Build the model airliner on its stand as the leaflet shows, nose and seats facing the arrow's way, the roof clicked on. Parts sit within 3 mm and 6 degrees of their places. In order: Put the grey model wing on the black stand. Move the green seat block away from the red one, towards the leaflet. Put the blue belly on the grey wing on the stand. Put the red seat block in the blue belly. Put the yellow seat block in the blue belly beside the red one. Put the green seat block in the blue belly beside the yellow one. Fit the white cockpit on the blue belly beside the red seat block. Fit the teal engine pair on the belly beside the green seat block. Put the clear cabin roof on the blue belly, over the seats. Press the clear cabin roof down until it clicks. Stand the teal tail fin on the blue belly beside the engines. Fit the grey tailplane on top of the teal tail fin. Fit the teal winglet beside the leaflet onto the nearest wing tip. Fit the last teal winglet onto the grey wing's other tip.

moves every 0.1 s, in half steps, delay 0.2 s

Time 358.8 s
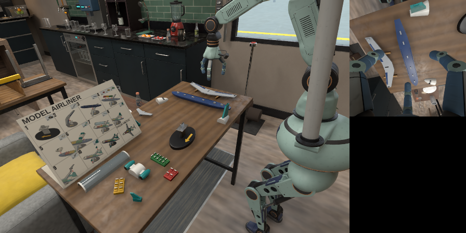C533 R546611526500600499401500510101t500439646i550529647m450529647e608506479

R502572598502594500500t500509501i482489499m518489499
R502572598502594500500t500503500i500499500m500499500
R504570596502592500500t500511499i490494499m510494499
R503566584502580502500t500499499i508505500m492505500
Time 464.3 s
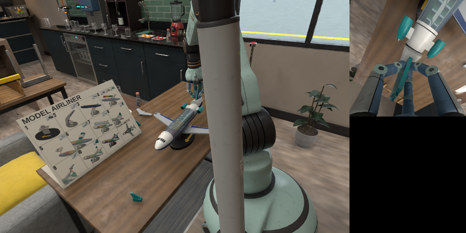C533 R522620483508600497414508550004t500487647i506506645m494506645e526509413

R500510498
R500512500i488491491m513491491
R500514500
R500510500
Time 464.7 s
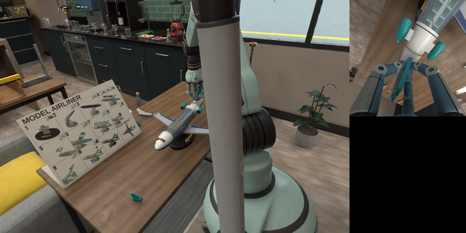C533 R522622482508600497414508550004t500487647i506505645m494505645e526510414

hold
hold
hold
hold
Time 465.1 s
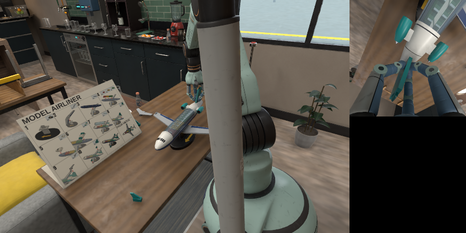C533 R522624483508600497414508550004t500486647i506506645m494506646e526510414

Rt500507497i494495496m507495496
Rt500499500i499500500m501500500
Rt500498500i502501500m498501500
Rt500496500i503502500m496502500
Rt500491499i510505500m489505500
Rt500490500i511505501m488505501
Rt500495500i510504501
hold
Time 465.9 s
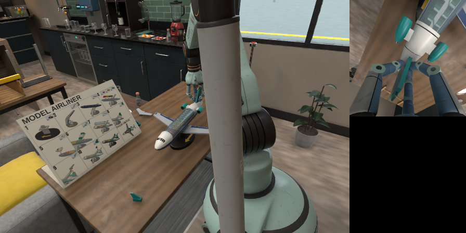C533 R522624483508600497414508550018t500479647i512509645m488509646e526510414

Rm497501500
hold
hold
hold
